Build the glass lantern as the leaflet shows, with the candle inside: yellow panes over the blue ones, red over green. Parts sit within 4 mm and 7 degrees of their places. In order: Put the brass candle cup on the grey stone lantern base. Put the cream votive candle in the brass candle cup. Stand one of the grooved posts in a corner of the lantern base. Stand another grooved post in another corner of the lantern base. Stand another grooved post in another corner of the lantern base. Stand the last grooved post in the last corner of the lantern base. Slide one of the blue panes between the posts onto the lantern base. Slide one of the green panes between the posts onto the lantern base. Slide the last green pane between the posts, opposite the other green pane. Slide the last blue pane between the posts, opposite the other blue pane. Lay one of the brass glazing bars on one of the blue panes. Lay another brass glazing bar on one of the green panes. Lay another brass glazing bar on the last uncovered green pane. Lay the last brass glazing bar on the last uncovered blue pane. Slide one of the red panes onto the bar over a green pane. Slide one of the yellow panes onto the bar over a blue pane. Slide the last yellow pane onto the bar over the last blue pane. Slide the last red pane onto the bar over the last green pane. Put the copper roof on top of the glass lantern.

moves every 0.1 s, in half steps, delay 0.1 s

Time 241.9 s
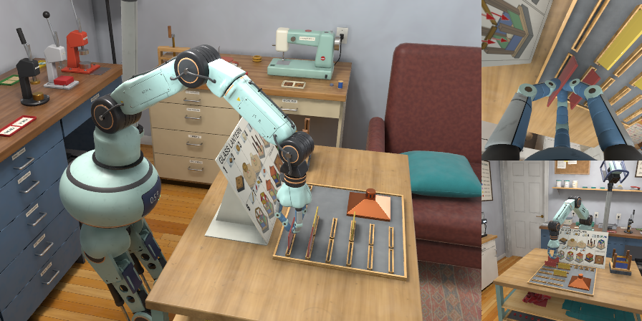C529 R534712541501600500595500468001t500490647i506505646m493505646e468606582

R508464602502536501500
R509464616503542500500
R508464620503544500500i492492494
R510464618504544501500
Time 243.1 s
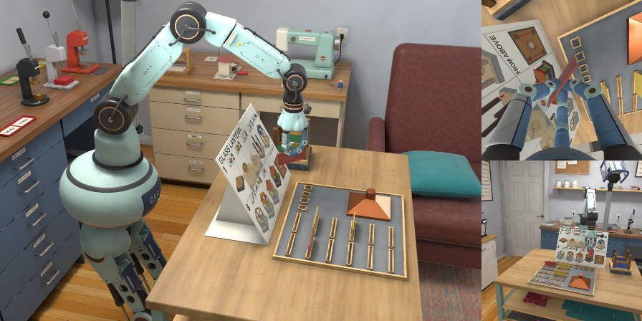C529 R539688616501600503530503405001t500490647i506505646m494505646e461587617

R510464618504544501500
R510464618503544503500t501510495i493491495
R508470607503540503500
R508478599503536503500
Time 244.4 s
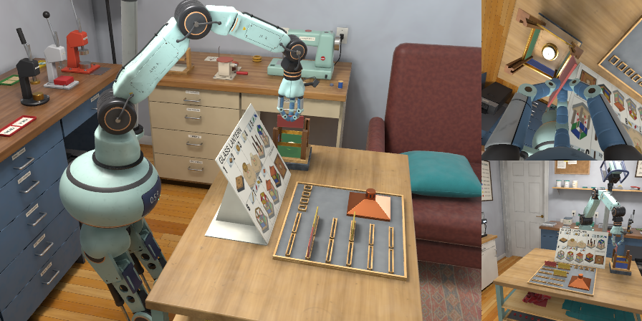C529 R542680657501600506479506403001t500490647i506505647m494505646e463589632

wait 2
R501504498499504502500
R503506497496506502500t501511494i493492494m506493495
R503510497497506500500t501511494
R501512498499504502500t501511494
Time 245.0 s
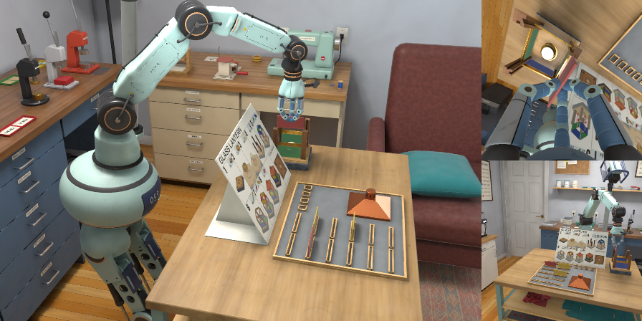C529 R543681656501600504476504403001t500490647i506505646m494505646e463590632

R498514499t501511495m506493496
R500512500t501511495
Rt501511495
Rt501511494
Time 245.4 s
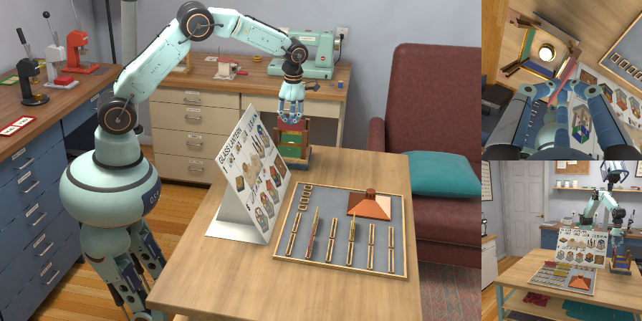C529 R543684656500600504474504403002t500490647i506505646m493505646e464591633

hold
hold
hold
R498512499503500500500
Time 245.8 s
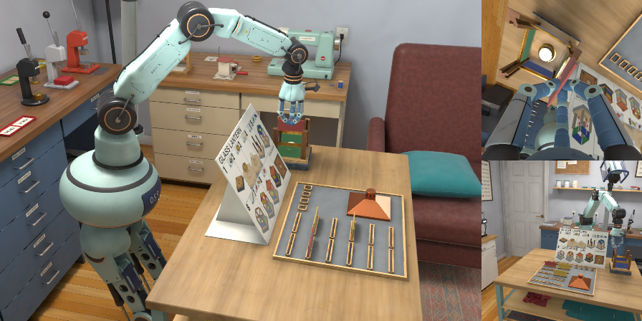C529 R543684656500600504474504403001t500490647i506505646m494505646e464591633

R498526499506498499500
R498542499
R500552500
R500544500
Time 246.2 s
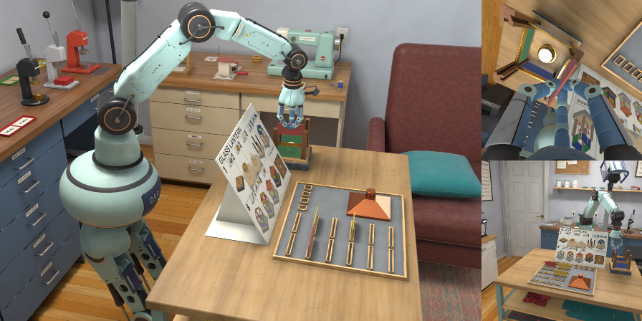C529 R542691656500600506475506403001t500490647i506505646m494505646e467593632

R500526500
R500510500
hold
Rt501511494i494491495
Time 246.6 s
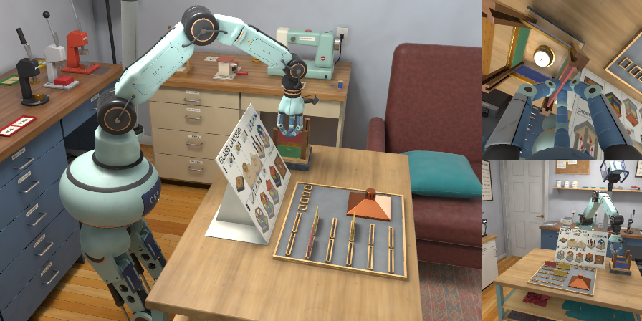C529 R543695656500600506475506403001t500490647i506504646m494505646e468594633

Rt501511494
Rt501508496i495494497m505495497
Rt500503499i498498499m502498499
Rt500499500i501501500m499501500
Rt500497500i503502500m497502500
Rt500495500i504502500m495502500
Rm496501500
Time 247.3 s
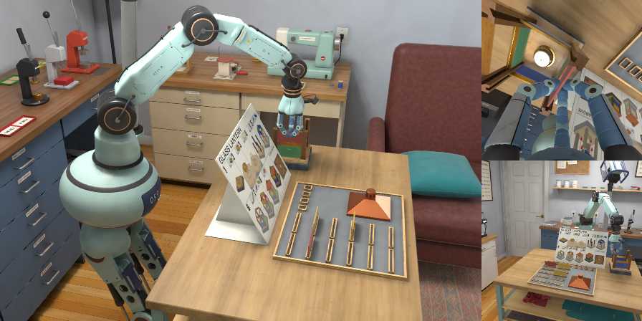C529 R543695656500600506475506403006t500487647i508506647m492506646e468594633

Rt500498500i504502500m497501500
Ri503501500
Rm498500501
Ri502500500m498500501
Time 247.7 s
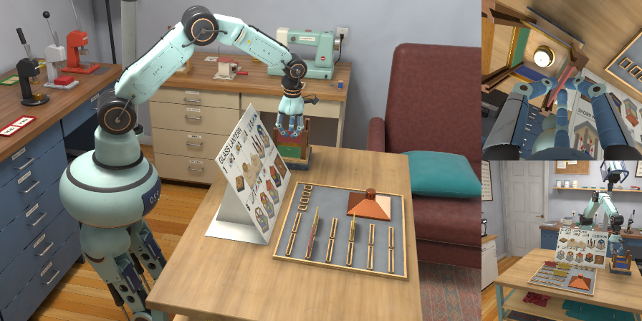C529 R543696656500600506475506403013t500484647i512508647m488507646e468594633

hold
hold
R500490500t500498499i503501500m497502500
R500476500
R501458498
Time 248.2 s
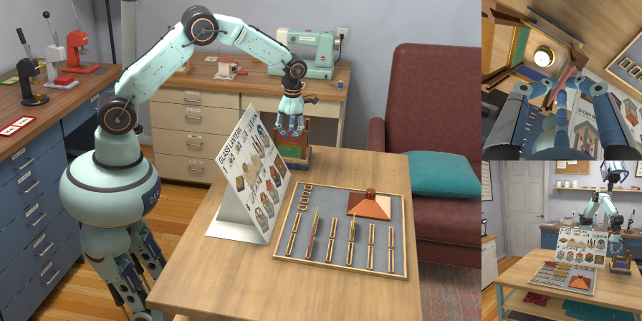C529 R543694656500600506475506403017t500483647i514508647m486508647e467593632

R501450496500498500500t500499500i501501500
R504460485498494499500
R510478472498488499500
R518494453498480496500
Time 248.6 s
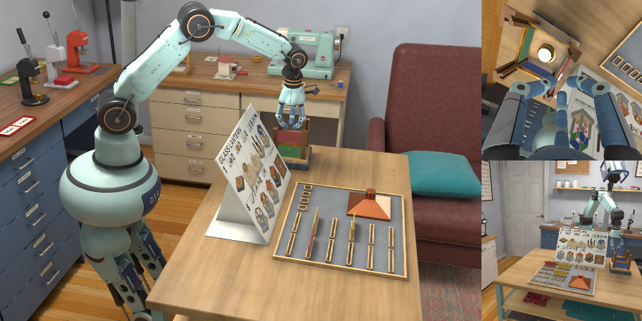C529 R543685654501600506479506402020t500482646i516509647m484509647e465591631

R524504435498472493500
R532514413495462491500
R538522397493456489500
R542526388492452491500
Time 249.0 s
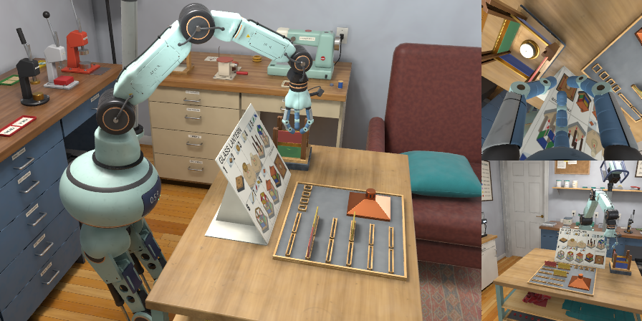C529 R549687638505600504503504400020t500482646i516509647m484509647e467592624

R544528386490452490500
R542530385490450490500
R542530385490450490500
R542530382488450490500
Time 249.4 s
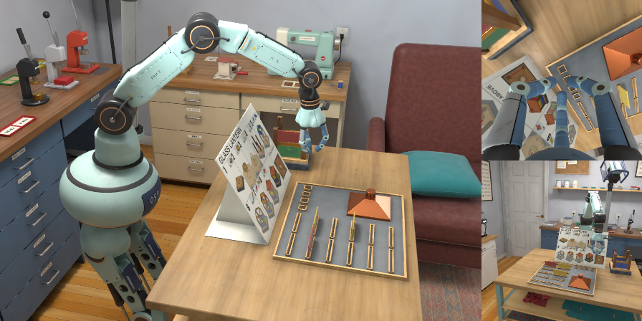C529 R559693613511599501539497408020t500482646i516509647m484509647e473599614

R541530386488450490500
R541530386486450491500
R542530385486450491500
R543530383485450493500
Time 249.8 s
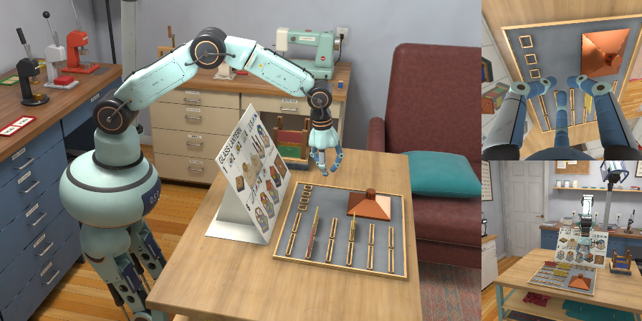C529 R568699588517599498569486429020t500482646i516509647m484509647e478609603

R544530386485452493500
R540528393485454493500
R537526401485458493500
R529522423487468494500
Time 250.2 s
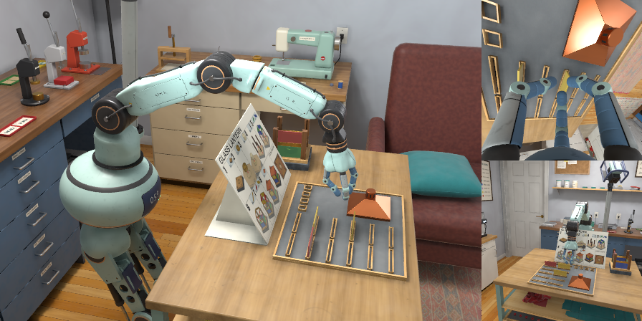C529 R577705563522597495589477459020t500482646i516509647m484509647e483625592

R520518447491478495500
R513512472495488496500
R506508487497494497500
hold
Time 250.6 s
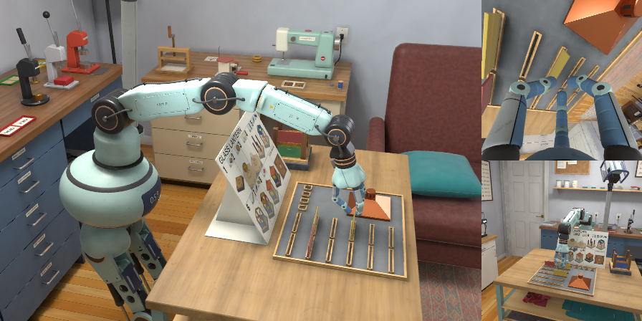C529 R581709553526596493593474474020t500482646i516509647m484509647e485633588

hold
hold
hold
hold
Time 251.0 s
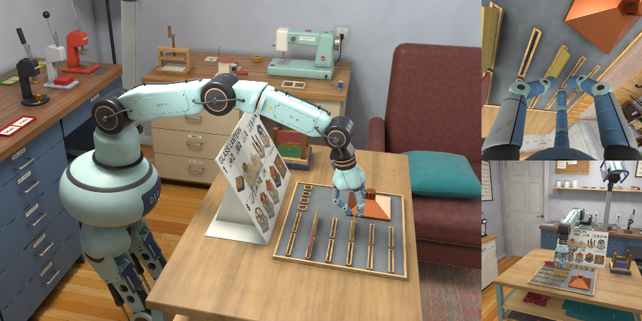C529 R581709553526596493593473475020t500482646i516509647m484509647e485632588

R502512501
R502524501
R501530498
R501532498
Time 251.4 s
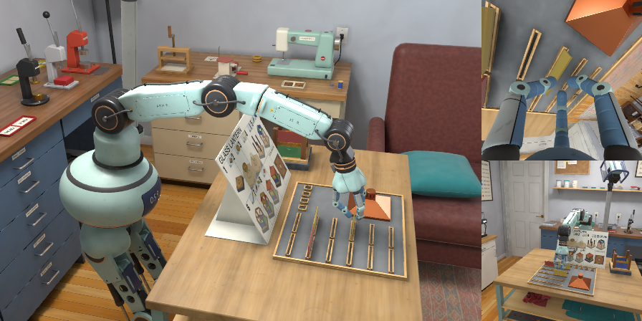C529 R581713553526596493593473475020t500482646i516509647m484509647e485634588

R500530500
R500524500
R500514500
hold
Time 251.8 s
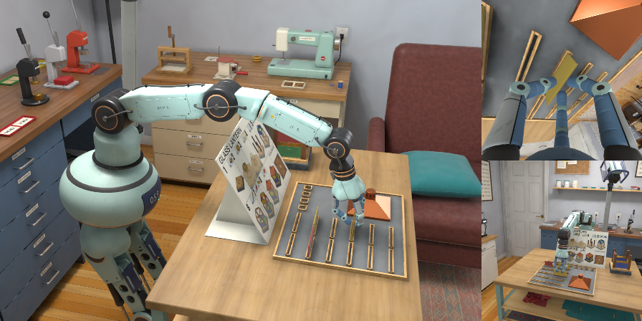C529 R581718553526596493593473475020t500482646i516509647m484509647e486637588

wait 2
Rt500505500i496498500m504497500
hold
Rt500505500i496497500m504497500
Rt500505500i496497500m505498500
